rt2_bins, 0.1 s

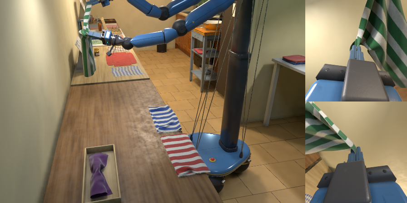R 896 -96 1433, 95 0 -31, 31 1 95, 5. L 900 80 1276, 93 -28 24, -8 -79 -61, 2. Base. Camera 846 1639 1540, -18 -89 -42, -98 20 -2

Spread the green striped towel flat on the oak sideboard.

0 128 128 128 128 128 128 255 128 128 128 128 128 128 255 128 128 128
